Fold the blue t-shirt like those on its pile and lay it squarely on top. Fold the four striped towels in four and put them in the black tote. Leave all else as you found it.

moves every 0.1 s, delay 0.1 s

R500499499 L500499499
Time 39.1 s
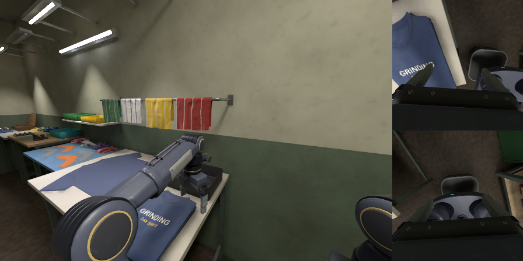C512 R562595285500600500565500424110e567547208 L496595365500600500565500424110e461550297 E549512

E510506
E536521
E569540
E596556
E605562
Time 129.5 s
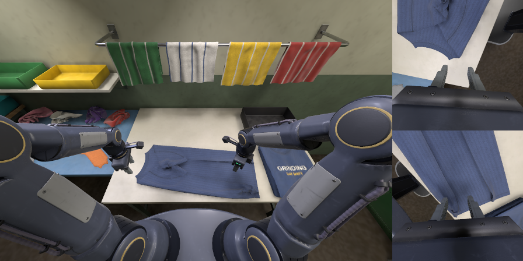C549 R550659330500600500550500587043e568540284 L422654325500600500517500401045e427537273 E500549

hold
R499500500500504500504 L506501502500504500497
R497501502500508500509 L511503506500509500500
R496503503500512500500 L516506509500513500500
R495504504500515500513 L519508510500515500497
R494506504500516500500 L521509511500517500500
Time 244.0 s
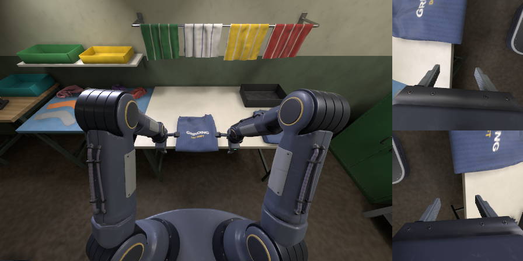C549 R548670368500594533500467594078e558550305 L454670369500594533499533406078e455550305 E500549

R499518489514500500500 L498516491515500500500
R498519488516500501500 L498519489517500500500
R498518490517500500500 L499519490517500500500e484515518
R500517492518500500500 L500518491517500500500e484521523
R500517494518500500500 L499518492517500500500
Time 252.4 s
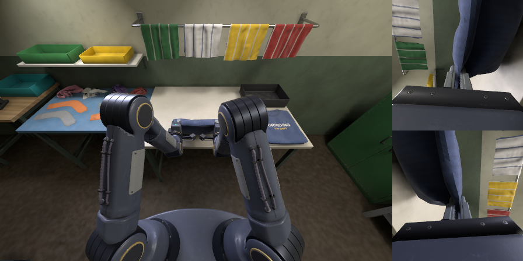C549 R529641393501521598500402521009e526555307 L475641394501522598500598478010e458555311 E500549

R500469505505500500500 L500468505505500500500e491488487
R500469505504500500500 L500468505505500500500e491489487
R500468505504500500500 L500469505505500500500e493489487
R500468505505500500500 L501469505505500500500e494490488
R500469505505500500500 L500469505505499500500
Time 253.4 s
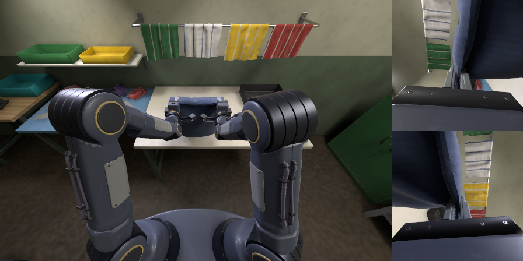C549 R529607400500506600500400506009e534543292 L475607400501506600499600494010e451544296 E500549

R500481502 L500481503
R500486502502500500500 L500486501502500500500
R500491501 L500492500
L500496500
hold
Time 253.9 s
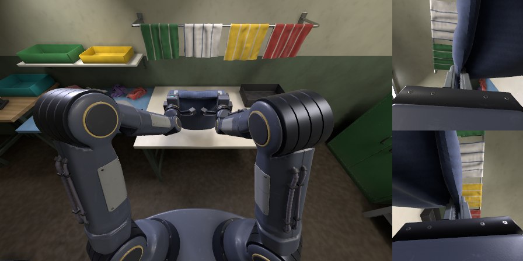C549 R529601401500503600500400503009e535542290 L474601402501504600499600496010e450542294 E500549

hold
hold
hold
hold
hold
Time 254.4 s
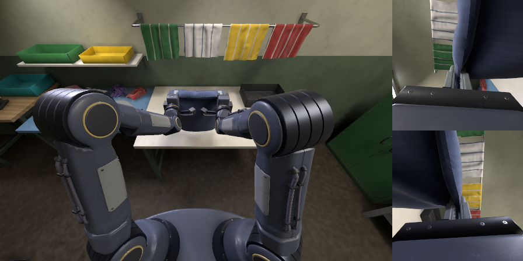C549 R529601401500503600500400503009e535542290 L474601402501504600500600496010e450542294 E500549

hold
hold
hold
hold
hold
hold
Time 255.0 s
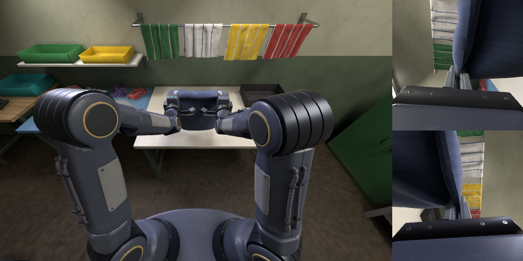C549 R529601401500503600500400503009e535542290 L475601402501504600500600496010e450542294 E500549

hold
hold
hold
hold
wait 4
B501497500
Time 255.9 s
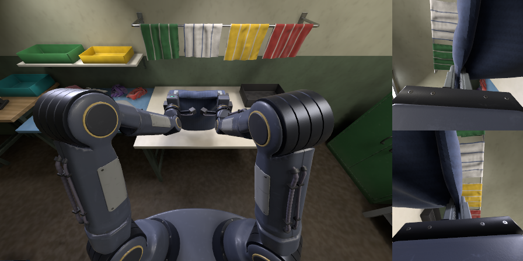C549 R529601401500503600500400503009e535542290 L474601402501504600500600496010e450542294 E500549

B502490500
B503483500
B505477499
B507471499
B508464499
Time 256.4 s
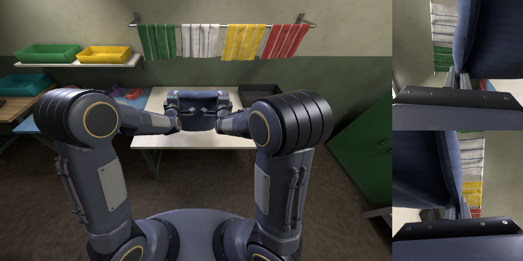C549 R529601402501503600500400503009e537542291 L475601402501504600500600496010e452542295 E500549

B510457499
B511453499
B512448499
B513443498
B513441498
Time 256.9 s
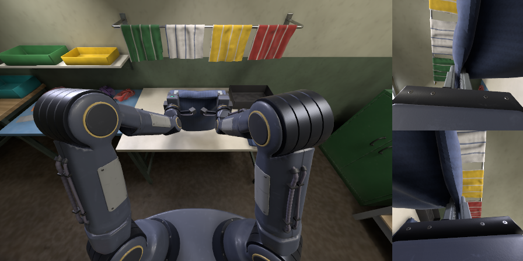C549 R529601401500503600500400503009e539542291 L475601402501504600500600496010e454542295 E500549

B514436498
B515434498
B516431498
B516430499
B515431498
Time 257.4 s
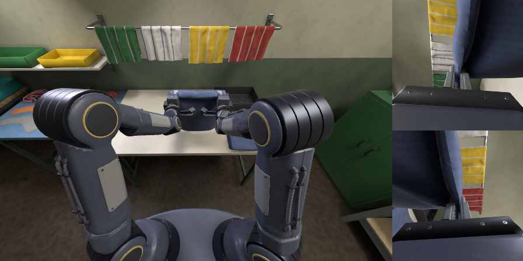C549 R529601401500503600500400503009e539542291 L474601402501504600499600496010e454542295 E500549

B515430498
B516429498
B516432498
B515433498
B514437499
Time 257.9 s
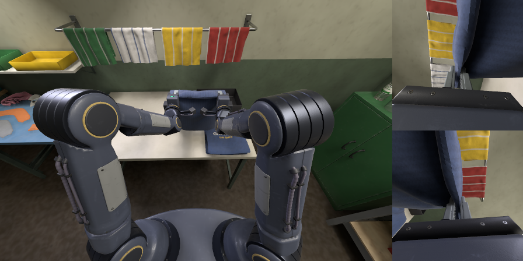C549 R528602401500503600500400503009e538542291 L474601402501504600499600496010e453542295 E500549

B514439499
B513444498
B511449498
B511452499
B510458499
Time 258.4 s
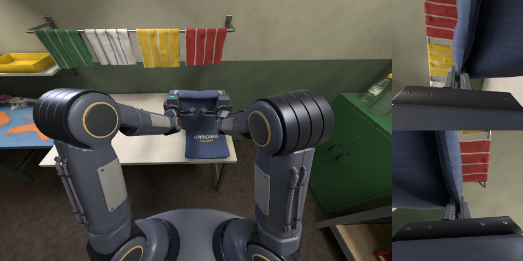C549 R529601401500503600500400503009e538542291 L474601402501504600499600496010e453542295 E500549

B508465499
B506471499
B505478500
B504483500
B502490500
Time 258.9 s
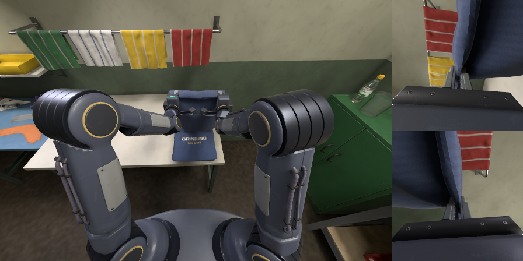C549 R528601401500503600500400503009e536541290 L474601402501504600499600496010e451542294 E500549

hold
hold
hold
hold
hold
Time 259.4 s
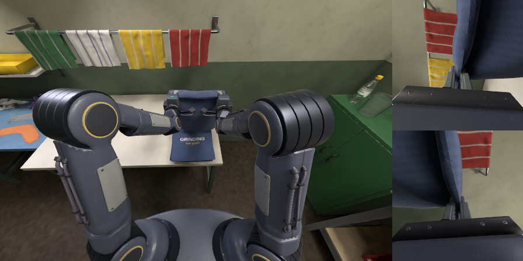C549 R529601401500503600500400503009e535542290 L475601402501504600500600496010e450542294 E500549

hold
hold
hold
hold
hold
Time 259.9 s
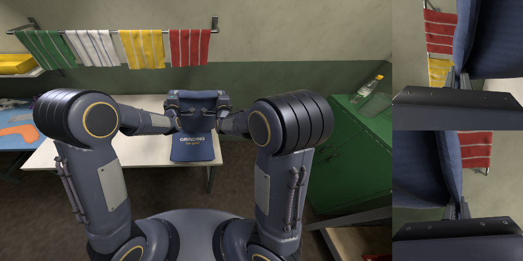C549 R529601401500503600500400503009e535542290 L475601402501504600500600496010e450542294 E500549

hold
hold
hold
hold
hold
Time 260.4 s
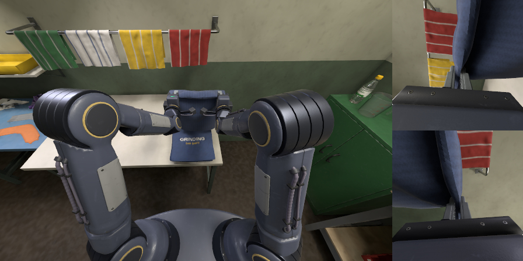C549 R529601401500503600500400503009e535542290 L474601402501504600500600496010e450542294 E500549

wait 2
R497499503 L498499503
R495499508 L495499508
R493499514 L492499513
R491499517500499500500 L491499516500499500500
R491499518 L491498517
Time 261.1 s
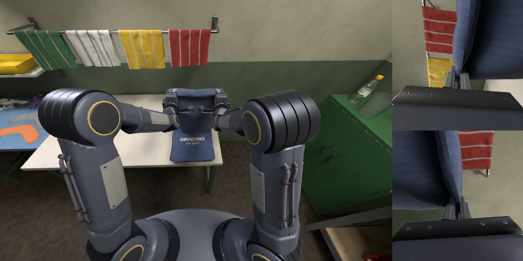C549 R526601407500503600500400503009e532544293 L472601407500504600500600496010e450544297 E500549

R492499519 L491498517501499500500
R492498519 L491499517
R492499519 L492499518
R493499519500499500500 L493499518
R494499520 L494499519500499500500
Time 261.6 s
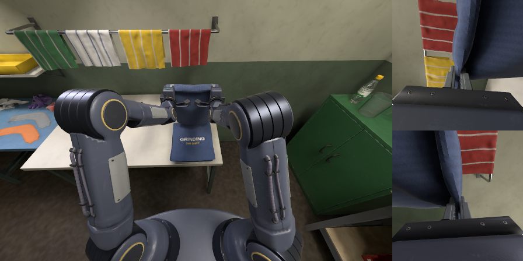C549 R521601419499504600500400504009e528549300 L467601418499503600500600497010e450547302 E500549

R496499520 L495499519
R497499520501499500500 L497499519501499500500
R498500519 L498499519
R500502519 L499501519
R500504519 L500505519
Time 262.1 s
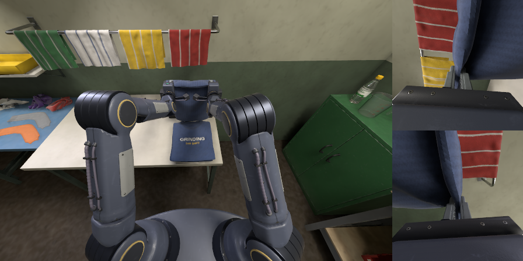C549 R520602430498503600500400503009e527555307 L465602429498503600500600497010e452553309 E500549

R500507518 L500508519
R500511517 L500510517
R500513514 L500512514
R500516509 L500516509
R500518504 L500518504
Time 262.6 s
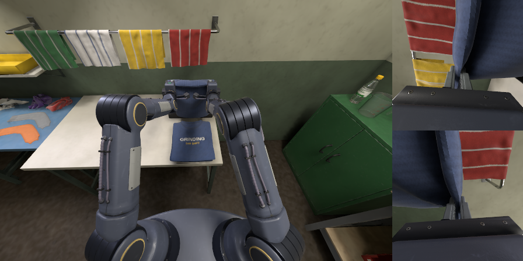C549 R519609439498503600500400503009e525564314 L465609438498503600500600497010e454561316 E500549

R500519499 L501519499e498512510
R501519495500500500500 L500519495
R501517490 L500517490500500500500
R501514485 L501514485
R500509481499500500500 L501509481500500500500
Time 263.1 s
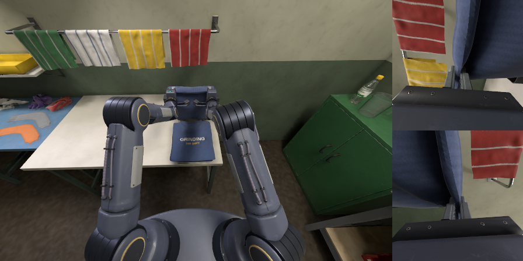C549 R520619436498503600500400503009e524567316 L465619435498504600500600496010e454564319 E500549

R500506479 L500506479499500500500
R501504478 L500504478
R501506478499500500500e502493495 L501506478
R501507479e502494495 L501508479499500500500
R501509479499500500500e500496496 L501509480
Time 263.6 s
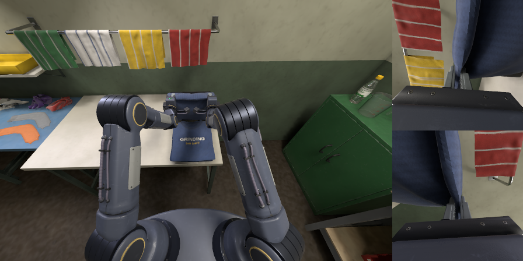C549 R520623425498506600500400506009e524562313 L466623424498506600500600494010e453560316 E500549

R500510479 L500509480
R500510480499500500500 L500510480499500500500
R501511481 L501511481
R501511482499500500500 L501511481
R501511484 L501511483499500500500
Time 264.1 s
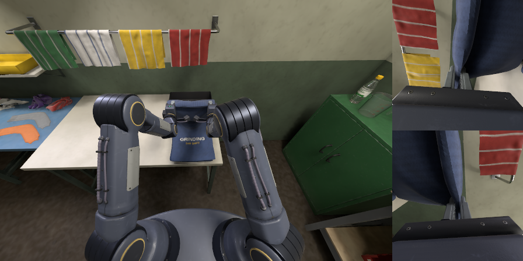C549 R520629415498508600500400508009e523560311 L466629413498507600500600493010e453558315 E500549

R501509486 L500509486
R500507489 L500507490
R500504493 L500505493
R500502496 L500502496
hold
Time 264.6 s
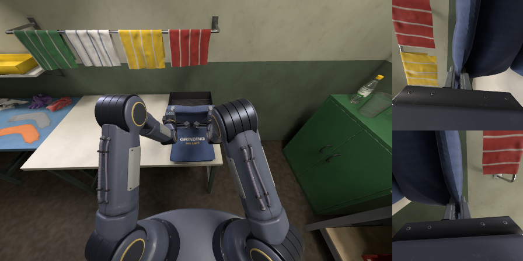C549 R520633410498508600500400508009e522561311 L466633409498508600500600492010e454559315 E500549

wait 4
L501498499
hold
hold
L500499499
hold
hold
R501502495499500500500 L500502495500500500500
R501505491 L500505491
